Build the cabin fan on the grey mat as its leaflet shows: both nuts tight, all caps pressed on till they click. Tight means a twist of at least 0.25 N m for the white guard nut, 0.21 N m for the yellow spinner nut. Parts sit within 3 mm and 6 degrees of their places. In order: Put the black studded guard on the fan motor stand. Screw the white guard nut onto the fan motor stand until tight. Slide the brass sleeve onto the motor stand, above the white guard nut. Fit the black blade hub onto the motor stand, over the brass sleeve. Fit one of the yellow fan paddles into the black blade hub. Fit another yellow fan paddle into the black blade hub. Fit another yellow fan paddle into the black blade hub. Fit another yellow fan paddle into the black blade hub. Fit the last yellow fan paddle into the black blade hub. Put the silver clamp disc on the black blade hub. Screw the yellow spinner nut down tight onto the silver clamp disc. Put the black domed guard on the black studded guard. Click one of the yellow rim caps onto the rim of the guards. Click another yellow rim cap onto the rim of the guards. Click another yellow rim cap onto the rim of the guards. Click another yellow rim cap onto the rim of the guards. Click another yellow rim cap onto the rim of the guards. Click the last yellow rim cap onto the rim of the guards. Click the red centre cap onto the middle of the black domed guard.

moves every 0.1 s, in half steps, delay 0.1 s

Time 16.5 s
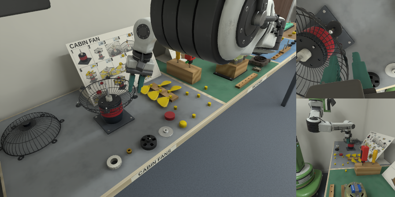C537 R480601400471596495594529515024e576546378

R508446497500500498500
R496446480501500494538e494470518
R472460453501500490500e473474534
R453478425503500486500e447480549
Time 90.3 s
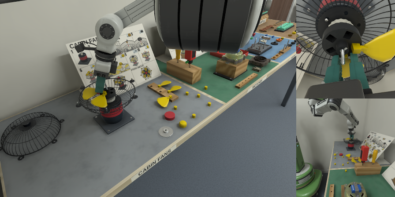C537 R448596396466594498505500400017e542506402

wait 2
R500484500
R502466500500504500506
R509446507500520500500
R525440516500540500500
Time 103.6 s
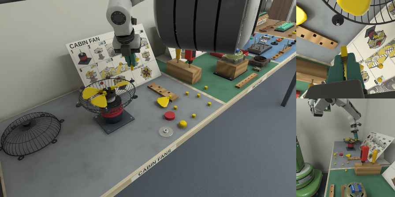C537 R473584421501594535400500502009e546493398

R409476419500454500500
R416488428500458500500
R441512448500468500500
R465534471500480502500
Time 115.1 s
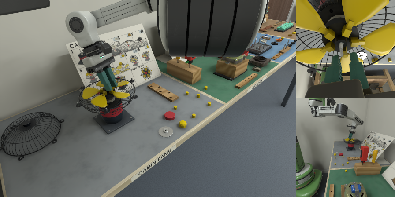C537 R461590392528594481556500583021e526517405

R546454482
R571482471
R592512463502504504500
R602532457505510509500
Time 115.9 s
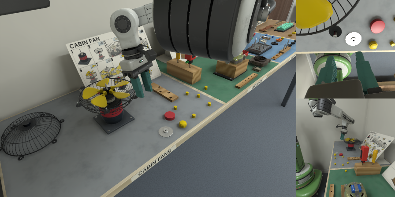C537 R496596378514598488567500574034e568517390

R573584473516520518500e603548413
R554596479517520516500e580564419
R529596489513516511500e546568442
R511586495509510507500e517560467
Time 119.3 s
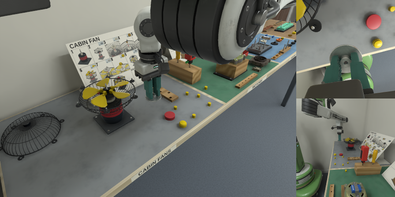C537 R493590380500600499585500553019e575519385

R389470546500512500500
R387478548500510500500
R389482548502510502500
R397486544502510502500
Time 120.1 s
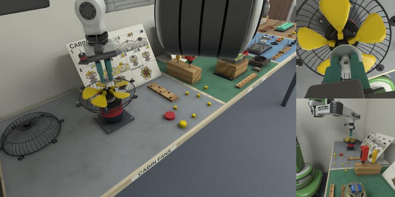C537 R456585396500600500591500541019e537517403

R494504503
hold
hold
hold
R500508500
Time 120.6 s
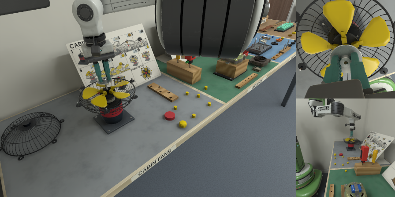C537 R455585396500600500591500541019e536518403

R500518500e504522498
R500530498e502528498
R502534500e502524498
R500532500e498516500
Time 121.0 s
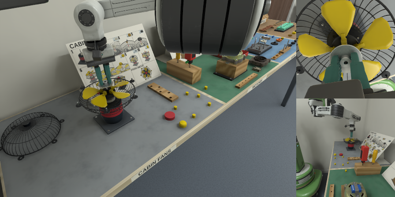C537 R455591396500600500591500541019e537522403

R500522500
hold
R500502498
hold
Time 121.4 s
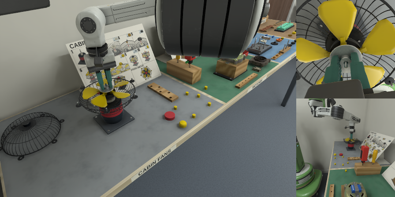C537 R455594396500600500591500541019e536524403

hold
hold
R500500500500500500510
R500500500500500500509
hold
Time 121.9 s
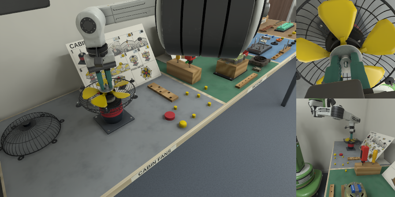C537 R455594396500600500591500541019e536524403

hold
hold
hold
R500492500
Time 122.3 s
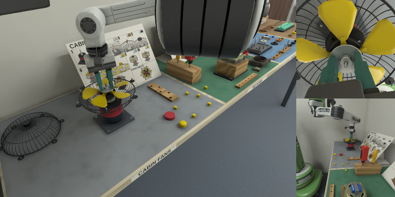C537 R455594396500600500591500541029e536524403

R500478500
R506462499500500500515
R516454498
R539462492
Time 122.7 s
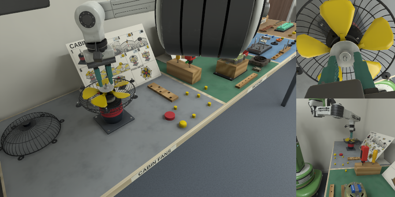C537 R456587396500600500591500541028e538520403

R570482485
R596502479
R613516477
R619526475
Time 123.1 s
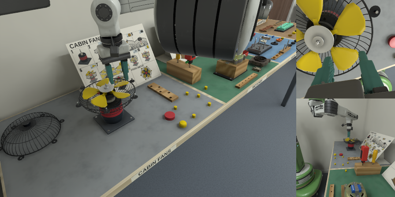C537 R474587392500600501591500541043e556518397

R619530473e619512431
R619530473e614510420
R617532475e607508412
R615540475
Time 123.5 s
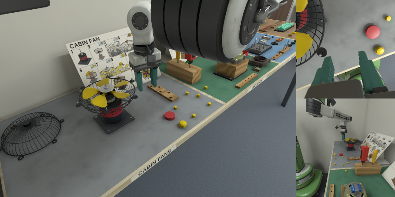C537 R499593387500600501591500541043e581520380

R611550476
R599564477
R580584481498500500500
R555592487e525546448
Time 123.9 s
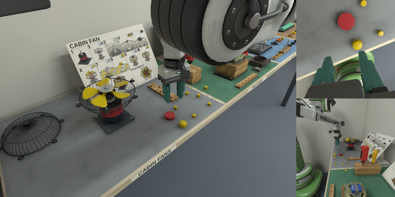C537 R520607383500600500591500541043e596523361

R529588495e506552474
R508572497e495546493
R502554500e492534501
R500532500e496522500
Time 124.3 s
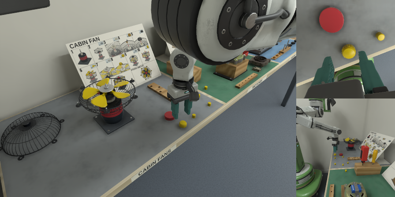C537 R524623382500600500591501541043e596533358

R500512500
hold
hold
hold
R504508498
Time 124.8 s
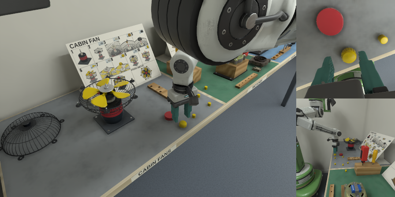C537 R524624382500600500591500541043e596534358

R509516495
R509528493
R507534495
R504530496
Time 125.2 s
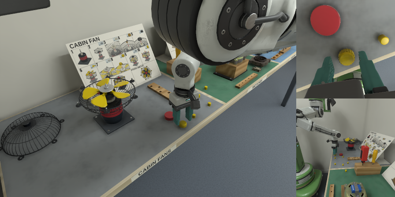C537 R525630381500600500591500541043e596536356

R504520500500500500476
R500512500
R498506500
hold
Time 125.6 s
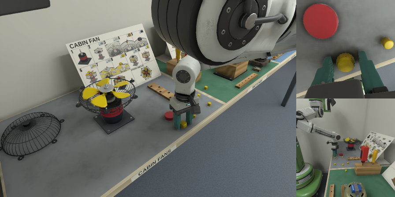C537 R526633381500600500591500541043e596538356

hold
hold
hold
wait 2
R500486500
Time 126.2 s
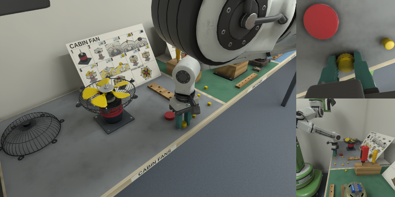C537 R526633381500600500591500541029e596538356

R500468500e506484497
R500442500500496500500e510466497
R496418500500492500500e510448503
R482400502500488500500e502436518
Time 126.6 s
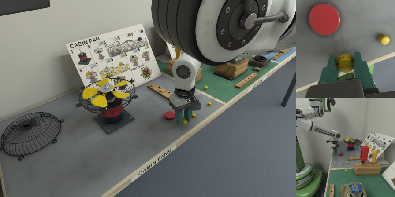C537 R525624381500600500591500542029e598531356

R467394507500484500500e489434535
R445400513500480500500e473446556
R426412517500480500500
R408428519500480500500
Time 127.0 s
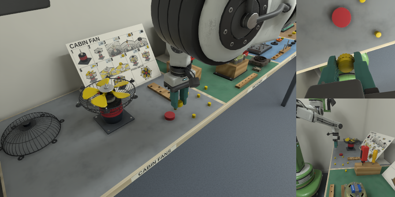C537 R517603383500600500585500553029e593519367

R397442522500480500500
R391454524500482500500
R389462526500482500500
R387466525500480500500
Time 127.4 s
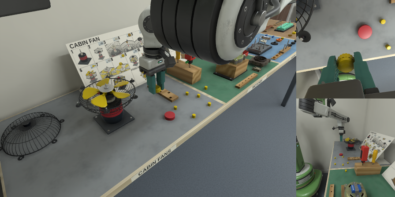C537 R496592387500600500577500564029e573515386

R387468525500480500500e393496570
R387468525500482502500e392498558
R389472526500482502500e393498548
R395482522502482500500
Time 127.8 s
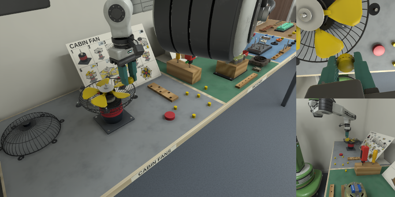C537 R472585393500600499567500574029e551514399

R410494520502484500500
R441506512500490502500
R469514507500494502500
R490512503
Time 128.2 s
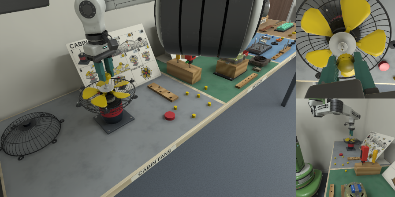C537 R456584396500600499560500580029e537515403

R496506502
hold
hold
hold
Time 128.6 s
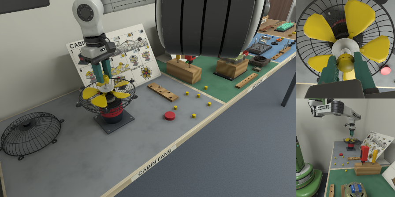C537 R455586396500600500559500581029e536516403

R500510498
R500522498
R500526500
R500520500500506500500
R500512500500544500500
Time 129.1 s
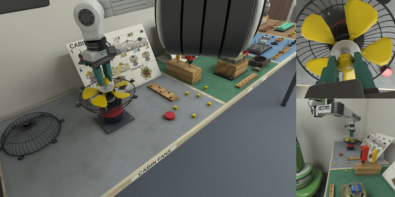C537 R455590396500600500559500580029e536518403

R500504500500584500500
R500500500500606500500
R500500500500610500500e504516498
R500500500500612500500
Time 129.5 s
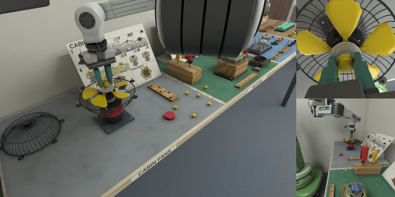C537 R455591396500600500594500533029e536520403

R500500500500612500500
R500500500500610500500
R500500498500610500500
R500500500500610500500
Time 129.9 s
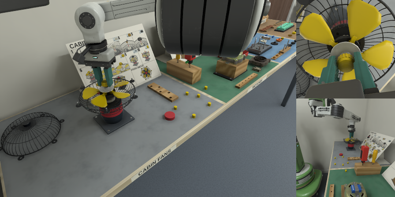C537 R455591396500600500589500455029e537522403

R500500500500612500500e500518498
R500500500500612500500
R500500500500610500500
R500500500500610500500
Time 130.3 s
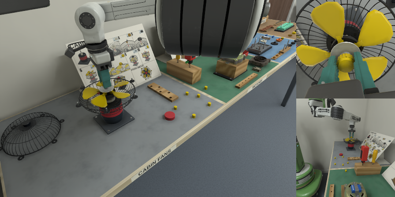C537 R455591396500600500530500405029e537525402

R500500500500612500500
R500500500500612500500e498518498
R500500500500612500500
R500500500500610500500
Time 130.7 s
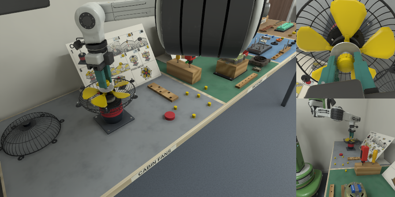C537 R455591396500600500452500412029e537528402

R500500500500610500500e500522496
R500500500500612500500
R500500500500612500500
R500500500500610500500
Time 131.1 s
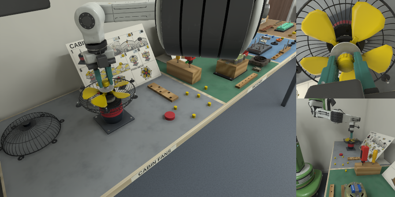C537 R455591396500600500404500474029e537532401

R500500500500610500500
R500500500500610500500e499526494
R500500500500612500500
R500500500500612500500
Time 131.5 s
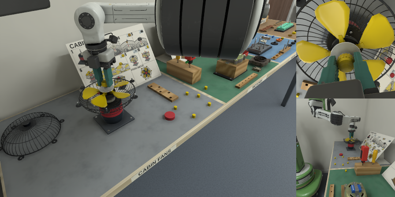C537 R455591396500600500414500551029e537537400

R500500500500606500510
R500500500500582500500
R500500500500552500500
R500500500500526500500
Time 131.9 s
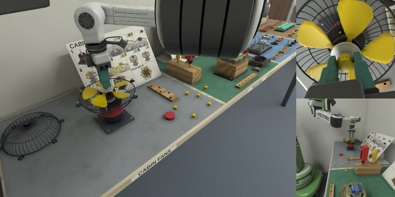C537 R455591396500600500464500593035e537540399

hold
hold
hold
hold
hold
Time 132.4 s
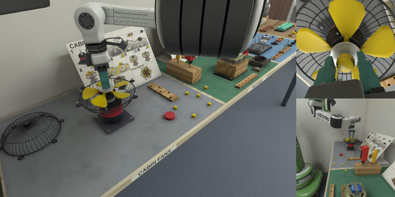C537 R455591396500600500471500596039e537541399

R500500498500454500500
R500500498500408500500
R500498500500386500500e506482505
R500498500500386500500
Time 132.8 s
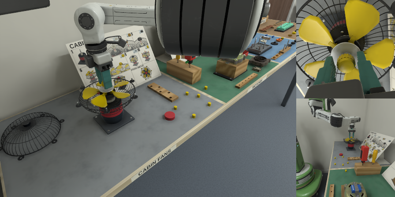C537 R455591396500600500426500568039e537538400

R500500500500386500500
R500500500500386500500
R500500500500386500500
R500498500500386500500
